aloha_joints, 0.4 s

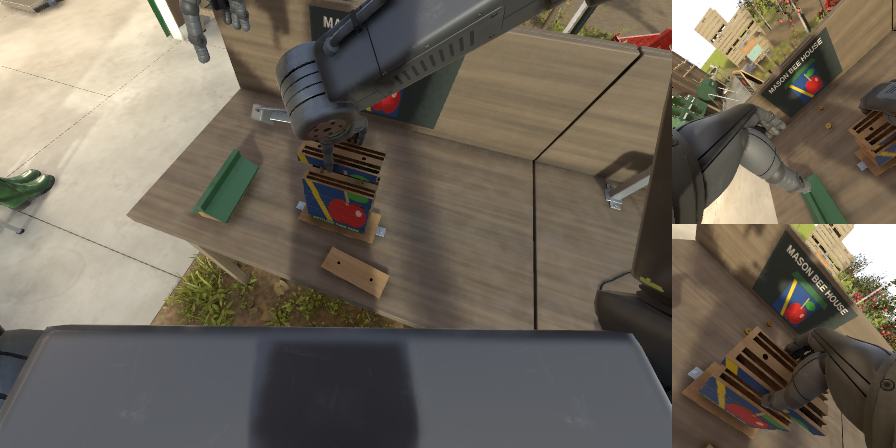R joints 131 7 -120 117 85 -71 124, 445 5 233, 0 0 -100, 95 -32 0, 52, tips 13 6 105, 17 70 105, 4 71 105, -11 70 102, -23 70 92. L joints 141 50 -114 112 103 -65 39, 484 153 401, 0 0 -100, -93 37 0, 73, tips 13 4 104, 18 -82 106, 4 -82 106, -10 -82 102, -23 -82 88. Torso joints 715. Base. Camera 119 2 566, 47 0 -88, 1 -100 0
[2.464, 0.865, -1.987, 1.948, 1.794, -1.134, 0.684, 0.91, 0.013, 0.004, 0.104, 0.018, -0.082, 0.106, 0.004, -0.082, 0.106, -0.010, -0.082, 0.102, -0.023, -0.082, 0.088, 2.282, 0.126, -2.102, 2.038, 1.476, -1.248, 2.162, 0.65, 0.013, 0.006, 0.105, 0.017, 0.070, 0.105, 0.004, 0.071, 0.105, -0.011, 0.070, 0.102, -0.023, 0.070, 0.092, 0.715, 0.000, 0.000, 0.000]

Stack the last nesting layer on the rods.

[2.464, 0.865, -1.987, 1.948, 1.794, -1.134, 0.684, 0.91, 0.013, 0.004, 0.104, 0.018, -0.082, 0.106, 0.004, -0.082, 0.106, -0.010, -0.082, 0.102, -0.023, -0.083, 0.088, 2.272, 0.119, -2.110, 2.042, 1.463, -1.245, 2.179, 0.46, 0.013, 0.037, 0.099, 0.017, 0.054, 0.103, 0.003, 0.061, 0.103, -0.011, 0.066, 0.102, -0.023, 0.068, 0.092, 0.715, 0.000, 0.000, -0.001]
